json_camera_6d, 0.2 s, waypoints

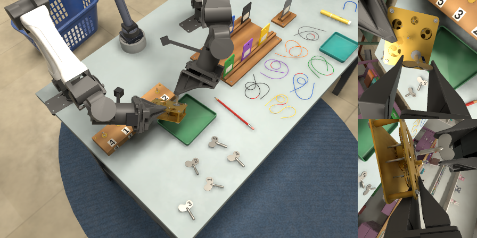R -47 -29 903, 96 1 29, 12 -93 -36, 5. L 0 -86 925, -37 84 39, 26 -31 92, 43. Camera 898, -5 -53 -85
{"right": {"position": [-0.047, -0.029, 0.903], "rotation": [-0.270, -0.373, 0.888, 0.115, -0.928, -0.355], "gripper": 0.005}, "left": {"position": [0.000, -0.086, 0.925], "rotation": [-0.892, -0.440, 0.102, 0.257, -0.307, 0.916], "gripper": 0.043}}

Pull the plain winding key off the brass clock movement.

{"right": {"position": [-0.046, -0.030, 0.903], "rotation": [-0.270, -0.372, 0.888, 0.114, -0.928, -0.355], "gripper": 0.004}, "left": {"position": [0.000, -0.087, 0.925], "rotation": [-0.892, -0.440, 0.105, 0.258, -0.303, 0.918], "gripper": 0.033}}
